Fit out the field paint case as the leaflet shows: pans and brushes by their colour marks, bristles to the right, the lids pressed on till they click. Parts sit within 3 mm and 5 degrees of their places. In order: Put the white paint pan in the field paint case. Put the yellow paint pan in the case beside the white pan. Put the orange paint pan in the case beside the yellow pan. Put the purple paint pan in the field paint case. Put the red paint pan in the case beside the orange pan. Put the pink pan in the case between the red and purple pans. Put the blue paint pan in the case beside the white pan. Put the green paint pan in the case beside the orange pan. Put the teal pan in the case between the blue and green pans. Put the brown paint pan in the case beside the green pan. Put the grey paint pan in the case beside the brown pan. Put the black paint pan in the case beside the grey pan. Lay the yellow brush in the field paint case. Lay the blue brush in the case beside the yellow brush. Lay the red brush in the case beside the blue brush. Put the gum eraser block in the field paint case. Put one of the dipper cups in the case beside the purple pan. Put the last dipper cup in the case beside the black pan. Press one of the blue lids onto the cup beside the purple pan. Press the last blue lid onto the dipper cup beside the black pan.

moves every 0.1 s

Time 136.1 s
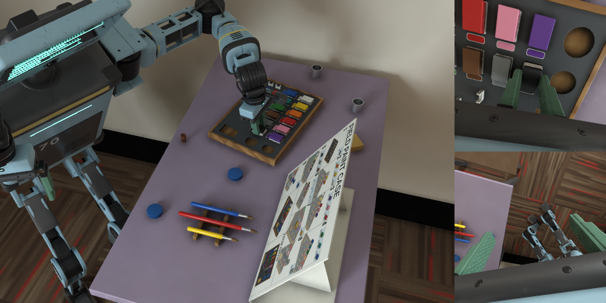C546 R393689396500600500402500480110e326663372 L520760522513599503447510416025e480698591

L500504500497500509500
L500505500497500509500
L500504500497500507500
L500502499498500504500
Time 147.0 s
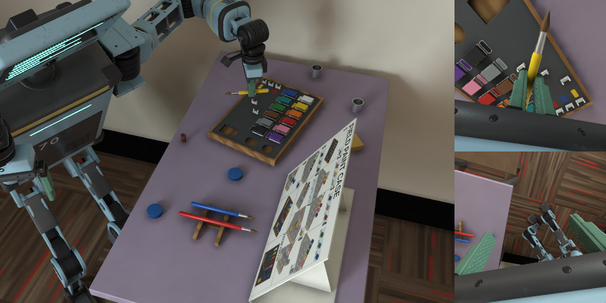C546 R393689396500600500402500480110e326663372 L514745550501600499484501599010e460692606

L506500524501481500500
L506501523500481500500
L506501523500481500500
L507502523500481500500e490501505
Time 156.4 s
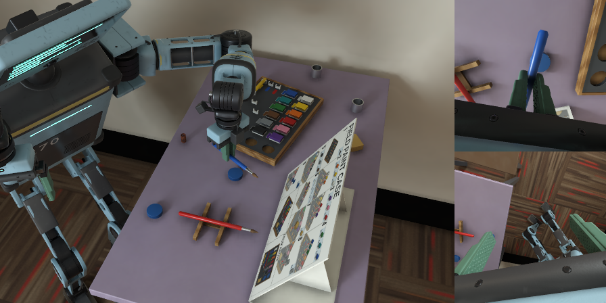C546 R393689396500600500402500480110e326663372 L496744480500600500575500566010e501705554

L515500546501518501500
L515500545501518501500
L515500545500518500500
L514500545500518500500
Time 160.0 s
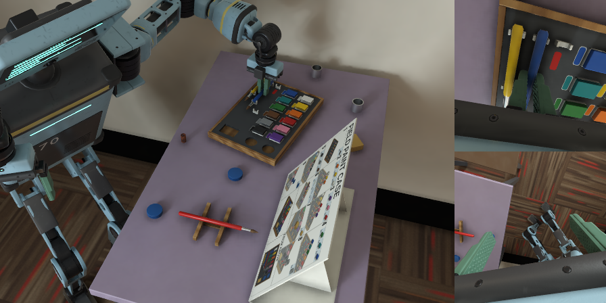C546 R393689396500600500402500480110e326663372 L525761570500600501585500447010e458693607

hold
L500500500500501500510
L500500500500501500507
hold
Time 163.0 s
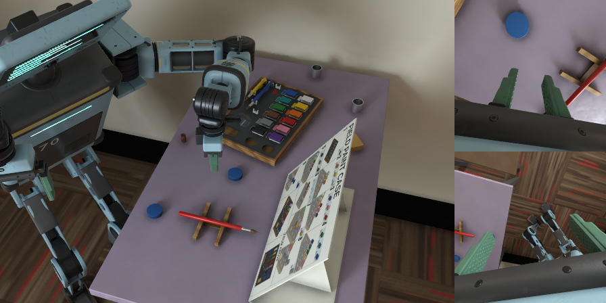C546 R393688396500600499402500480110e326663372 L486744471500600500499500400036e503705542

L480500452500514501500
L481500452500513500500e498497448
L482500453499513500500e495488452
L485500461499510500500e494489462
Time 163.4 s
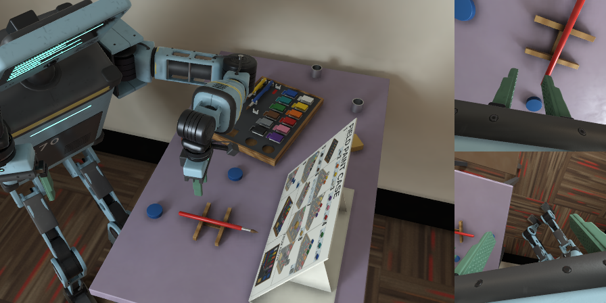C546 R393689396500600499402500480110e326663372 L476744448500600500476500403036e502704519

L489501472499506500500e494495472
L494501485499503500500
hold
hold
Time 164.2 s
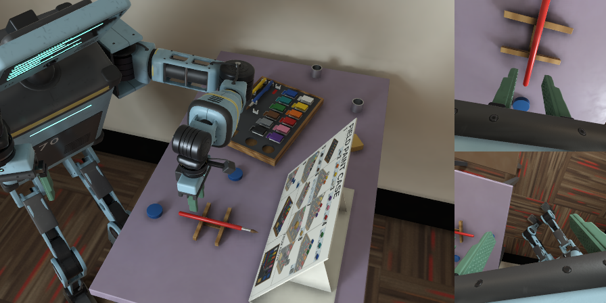C546 R393689396500600500402500480110e326663372 L476748439500600500471500404036e501704512

L521524494
L520527494500500499500
L516527495
L509524497
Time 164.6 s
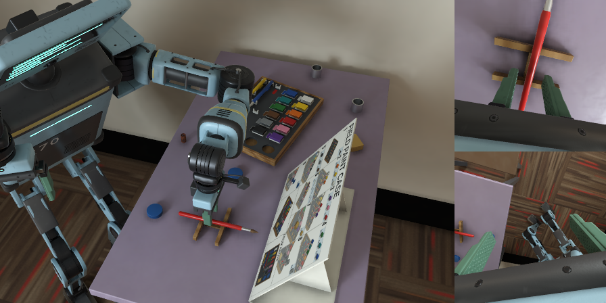C546 R393689396500600500402500480110e326663372 L483758437500600500471500404036e500709512

L504518499
L501509500
hold
L500500500
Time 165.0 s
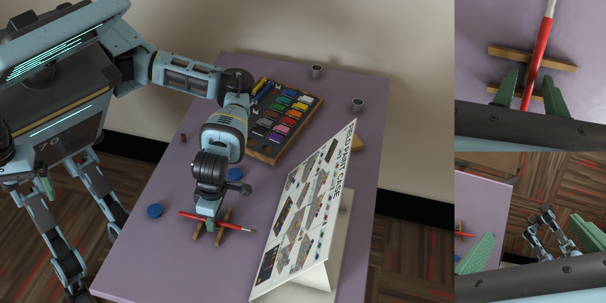C546 R393689396500600500402500480110e326663372 L485764436500600500471500404036e500712513

L500500500500500500464
hold
hold
hold
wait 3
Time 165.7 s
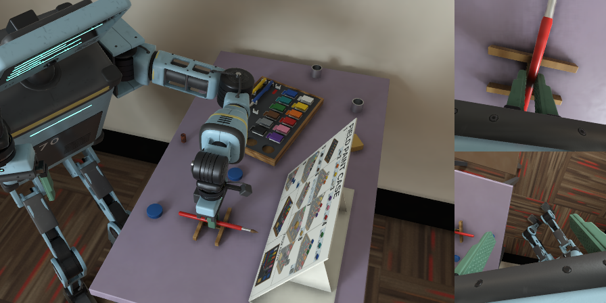C546 R393689396500600500402500480110e326663372 L485764436500600500471500404011e500712513

hold
hold
hold
L500486500500499500500
L500472500500497500500
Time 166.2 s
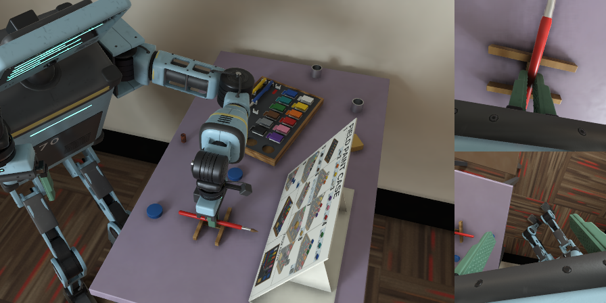C546 R393689396500600500402500480110e326663372 L485764436500600500471500404010e500711512

L500470501500491500500
L499476504501485500500
L498480508500482500500
L497483513500481500500
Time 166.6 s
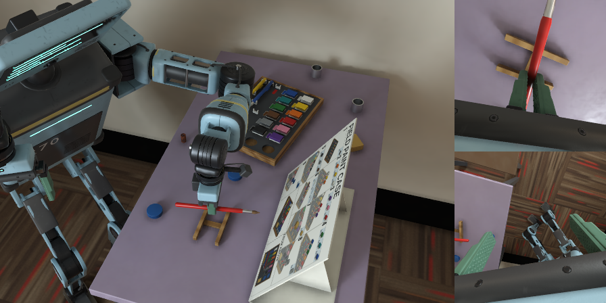C546 R393689396500600500402500480110e326663372 L485751438500600500491500400010e501706513

L495486517500481500500
L495490518500482500500
L495493520500482500500
L495495521500481500500e503495518
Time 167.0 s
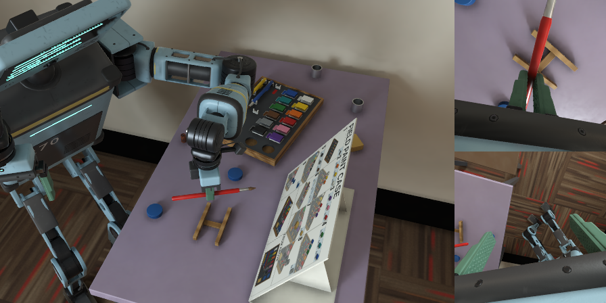C546 R393689396500600500402500480110e326663372 L483746446501600500519500402010e502705520

L495496521501481500500
L494497521501481500500
L494499521500481500500
L495500521500481500500
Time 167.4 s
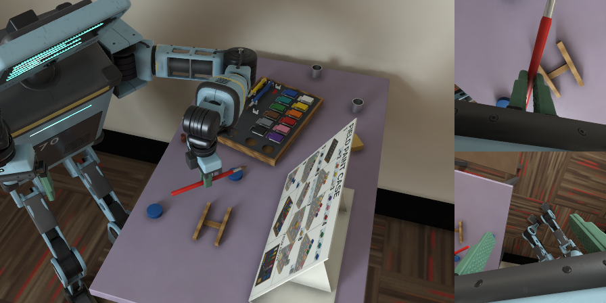C546 R393689396500600500402500480110e326663372 L480744454501600500544500410010e503703528

L495500522500481501500
L495500522500482500500
L496500522500482500500
L497500521500481500500
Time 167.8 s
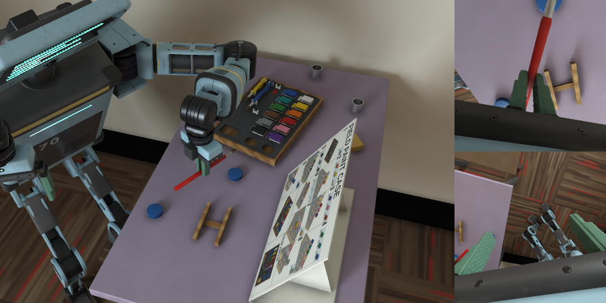C546 R393689396500600500402500480110e326663372 L478744465500600500570500428010e503704537

L498500521500481500500
L499500522501481500500
L500500522501482500500
L501500522500482500500
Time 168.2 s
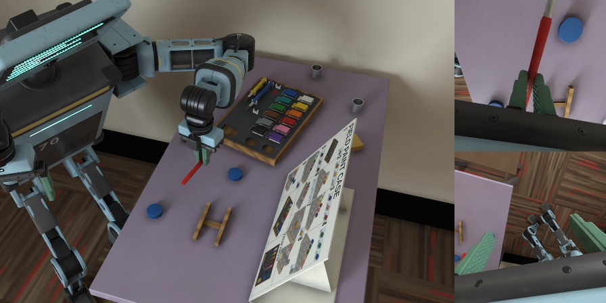C546 R393689396500600500402500480110e326663372 L478744474500600500587500452010e502703547

L502500522500481500500
L503500522500481500500e494494525
L505499521500481500500
L506499521500482500500
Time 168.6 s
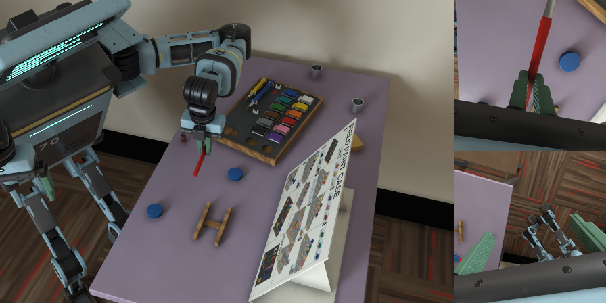C546 R393689396500600500402500480110e326663372 L479744483500600500597500475010e500701558

L506500521500482500500
L507500520500481500500
L509500520501481500500
L510500520501481500500
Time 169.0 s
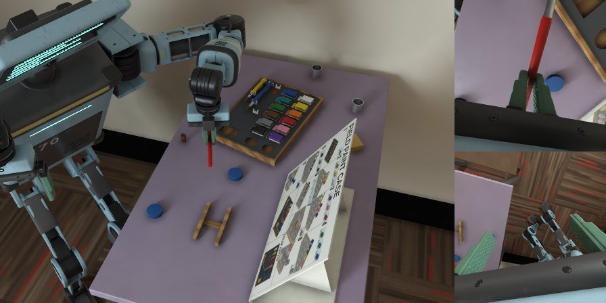C546 R393689396500600500402500480110e326663372 L482744493500600500600500507010e496701569

L510500519500481500500
L511500519500482500500
L512500519500482500500
L512500518500481500500
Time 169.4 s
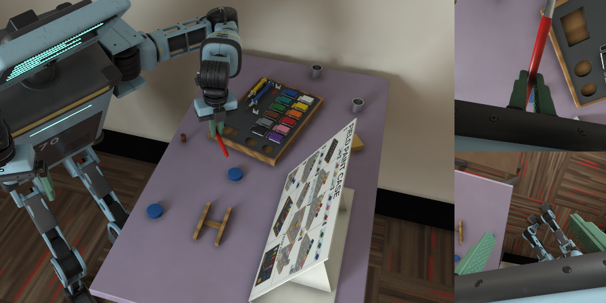C546 R393689396500600500402500480110e326663372 L487744502500600501594500535010e490700578

L512500518500481499500
L512500518500481499500
L512499518500481500500
L512500518500481500500
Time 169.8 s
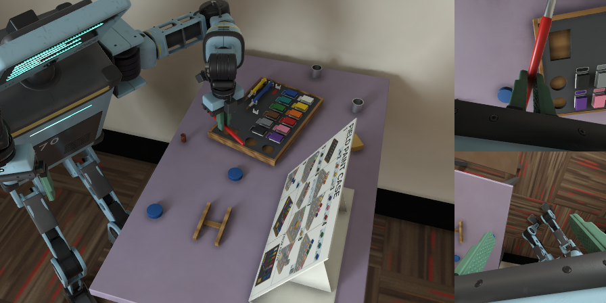C546 R393689396500600500402500480110e326663372 L492744509500600500581500558010e484698586

L512500518500482500500
L512500518500482500500
L512500518500481500500
L512500518501481500500
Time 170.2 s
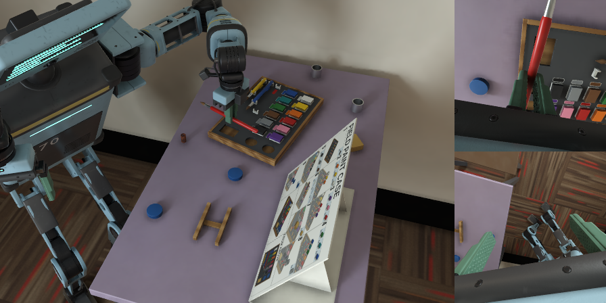C546 R393689396500600500402500480110e326663372 L498744518500600500559500581010e479697593

L512500518501481500500e490500510
L512500518500482499500e489502510
L513499519500482499500
L512500518500481500500
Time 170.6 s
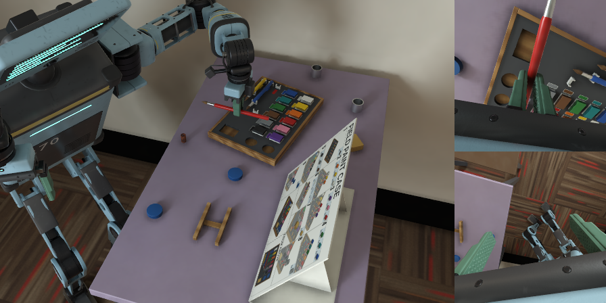C546 R393689396500600500402500480110e326663372 L504744526500600500534500594010e474697597

L512500518500481500500
L512500518500482500500
L512500519501481500500
L512500518501481500500
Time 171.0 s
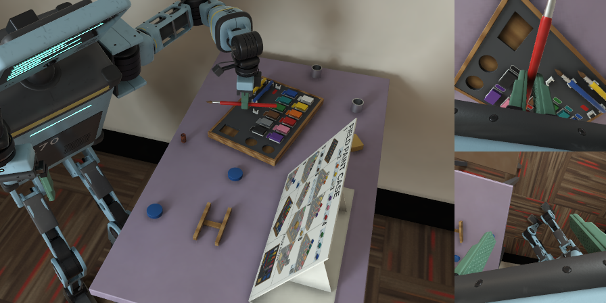C546 R393689396500600500402500480110e326663372 L509744534500600500505500600010e469696600

L512500518500481499500
L512500518500481499500
L512500518500482500500
L512500518500482500500e495501503
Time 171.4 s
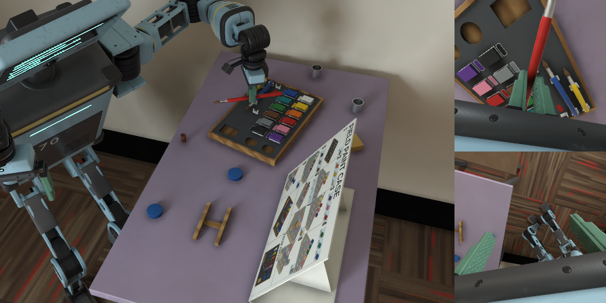C546 R393689396500600500402500480110e326663372 L514744542500600500476500597010e466695602

L512501518500481500500e494501504
L512502518500481500500e496502503
L512503518500481499500e495500503
L513504518501481499500
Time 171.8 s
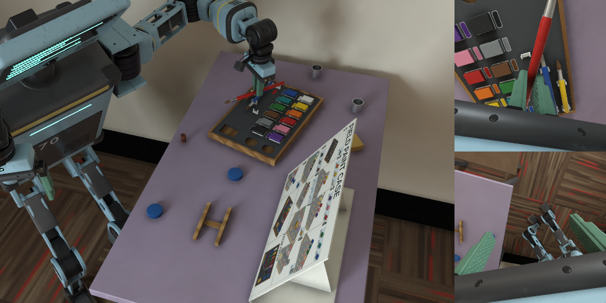C546 R393689396500600499402500480110e326663372 L520745550500600500449500586010e464695604

L512506518501482500500
L511507516500481500500
L509511515500481500500
L508515513500482500500
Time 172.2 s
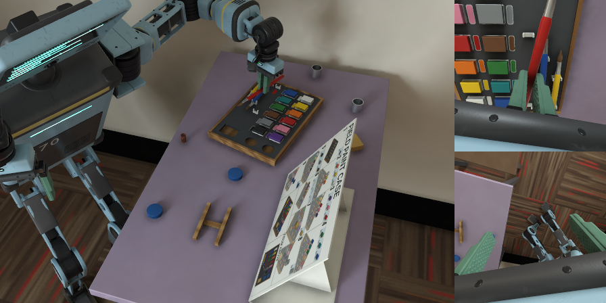C546 R393689396500600500402500480110e326663372 L524749557499600500427499568010e463694604

L506518508500485499500
L503519503501488499500
L500512501500493500500
L500504500
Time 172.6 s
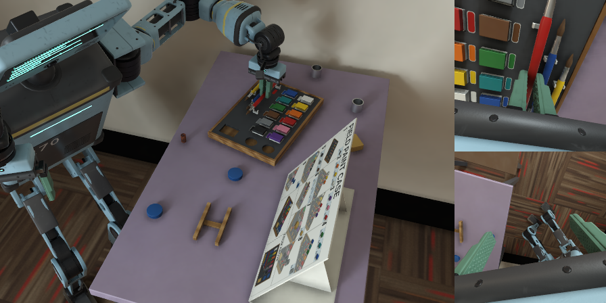C546 R393689396500600500402500480110e326663372 L526756560500600500416500554010e463694604

L500500500e501504500
hold
hold
L500501500
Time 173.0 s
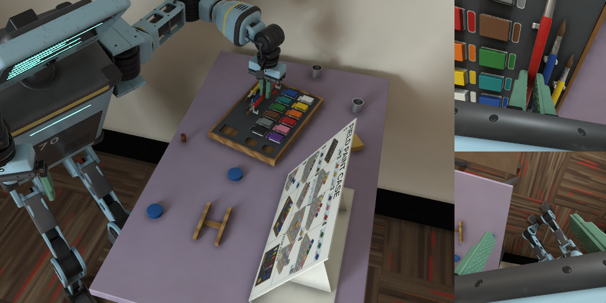C546 R393689396500600500402500480110e326663372 L526756560500600500416500554010e463695605

L501502500
L502503500
L502504499
L501505499
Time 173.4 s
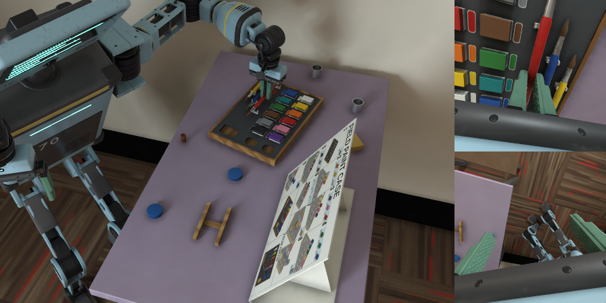C546 R393689396500600500402500480110e326663372 L527757559500600500416500554010e464695604

L500505500
L500505501
L500505500
L500505500
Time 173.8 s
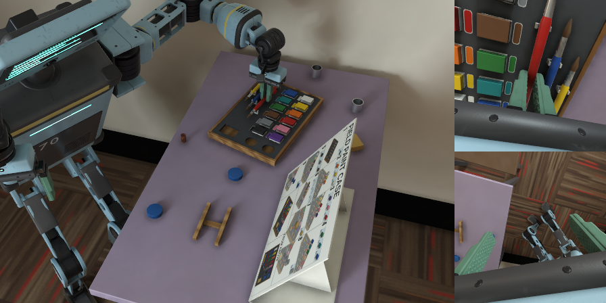C546 R393689396500600500402500480110e326663372 L527759559500600500416500554010e464695604

L500505500
L500504500
L500502500
L500501500
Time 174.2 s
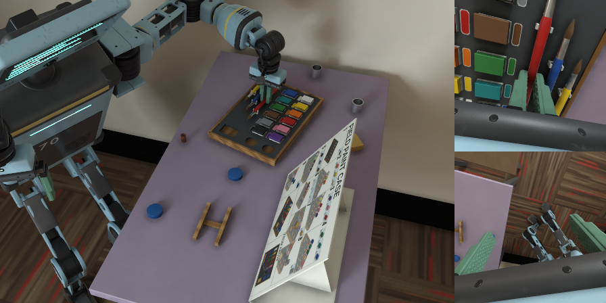C546 R393689396500600500402500480110e326663372 L527761559500600500416500554010e464695604

hold
hold
L500500500500500500510
L500500500500500500507
hold
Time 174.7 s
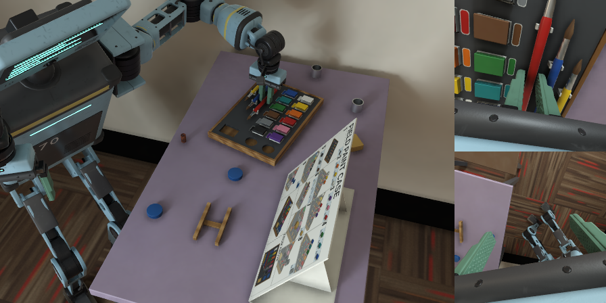C546 R393689396500600500402500480110e326663372 L527761559500600500416500554017e464695604

hold
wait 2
L500486500
L500471498500501500540
L496463487500507500540e503502498
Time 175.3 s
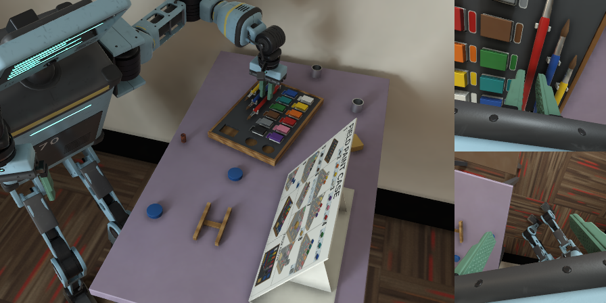C546 R393689396500600500402500480110e326663372 L527755559500600500416500554018e463694604

L491464474500514500540
L487477462500517500536
L484491453500518501500
L482499448500518501500
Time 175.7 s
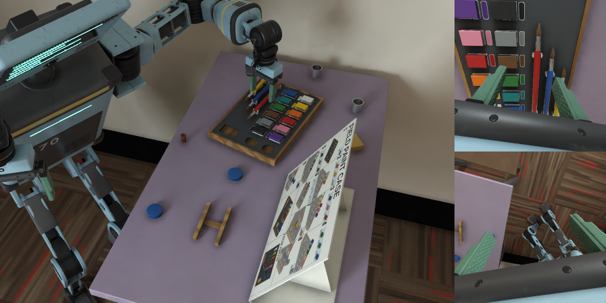C546 R393689396500600500402500480110e326663372 L522744546500600500428500570068e469695601

L482501447500518500500
L482500448500517500500
L482500449500517500500
L482500448500518500500
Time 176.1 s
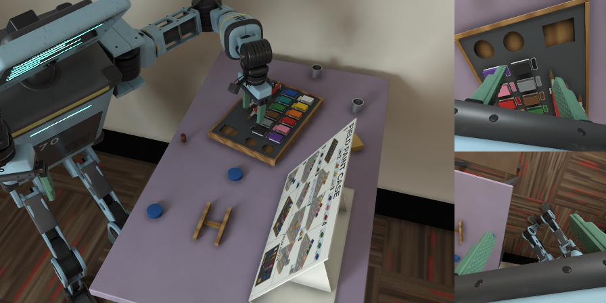C546 R393689396500600499402500480110e326663372 L514744523500600500450500586069e481697590

L483500448500518500500
L482501448500517500500
L482500448499517500500e526506459
L483500449500517500500e524502455
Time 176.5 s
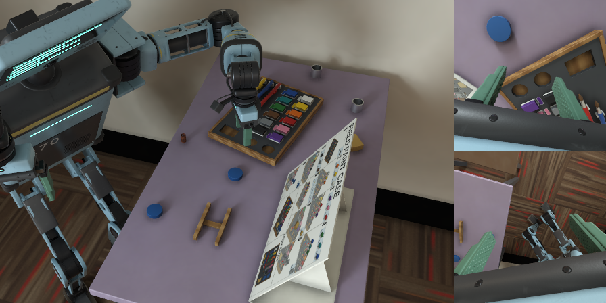C546 R393689396500600499402500480110e326663372 L505744497500600500478500598069e493701573

L483500449500517500500
L482500448500518500500
L482500448499518500500
L482500448499517501500
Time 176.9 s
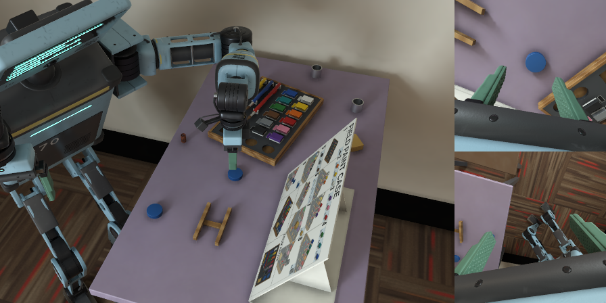C546 R393689396500600499402500480110e326663372 L497744474500600500505500600069e502703551

L483500448500517500500
L483500448500517500500
L482500448499517500500e499498447
L482500448499518500500
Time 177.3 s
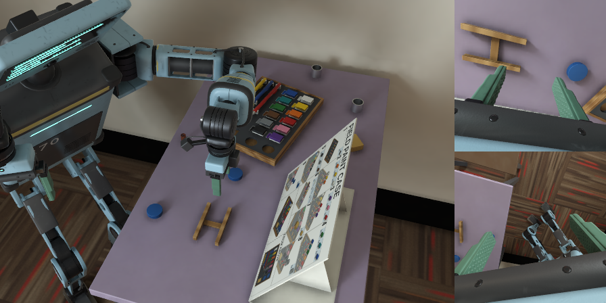C546 R393689396500600499402500480110e326663372 L489744451500600501531500595069e503704526

L483500451499517500500
L486500458500513500500
L490500469500508500500
L494500483499504500500
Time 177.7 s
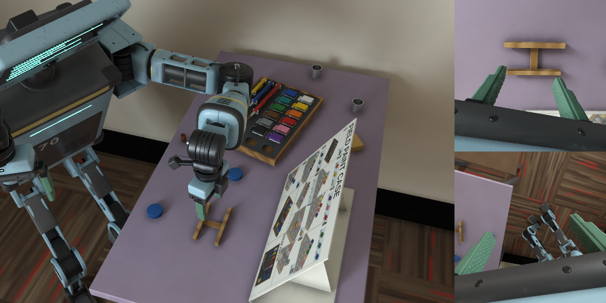C546 R393689396500600500402500480110e326663372 L483744433500600501549499587069e500703507

hold
hold
hold
hold
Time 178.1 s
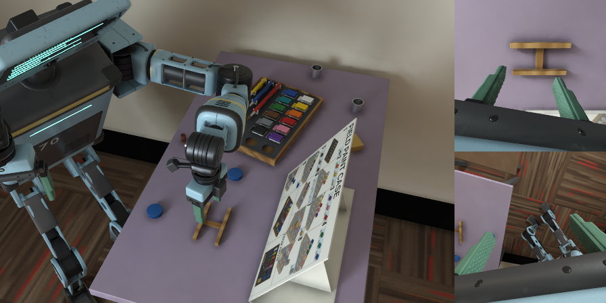C546 R393689396500600500402500480110e326663372 L483744432500600500550500586069e499703507

B500502501
B501506503
B502511506
B502515508
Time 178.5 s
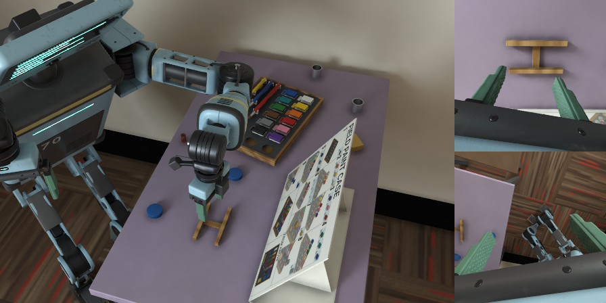C546 R396689398500600500402500479110e329663373 L485744434500600500549500587069e501703509

B502519510
B503523512
B504526514
B504529516
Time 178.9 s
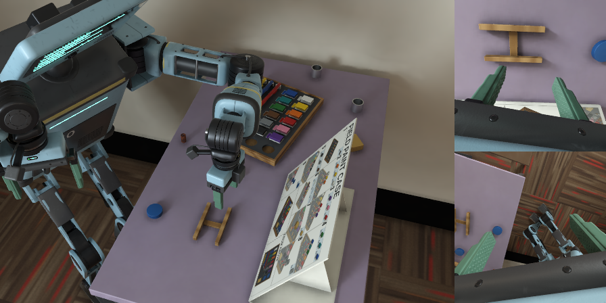C546 R407689405500600500403500475110e342663378 L495744445500600500546500589069e509703520

B504532517
B504534518
B504535519
B505536519
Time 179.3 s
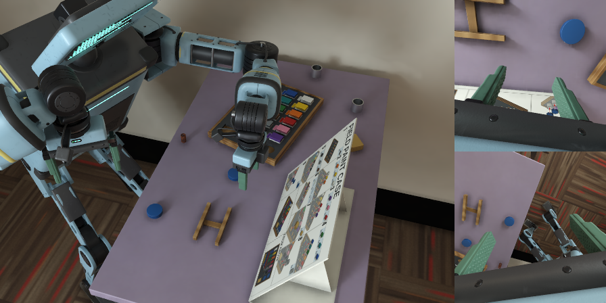C546 R425689416500600500405500470110e361663386 L511744461500600500541500591069e520703537

B505537520
B505538520
L500500500 B505537520
B504536519
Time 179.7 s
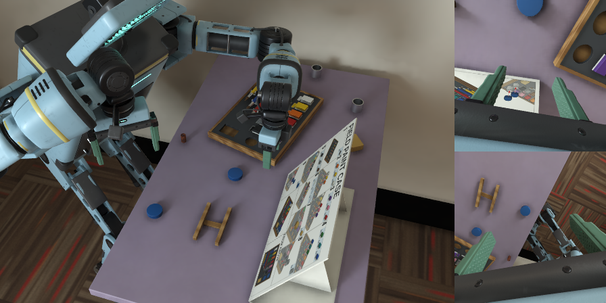C546 R444689430500600500407500464110e381663396 L527744480500600500536500593069e531703556

B504534518
B504533517
B504530516
B504527515
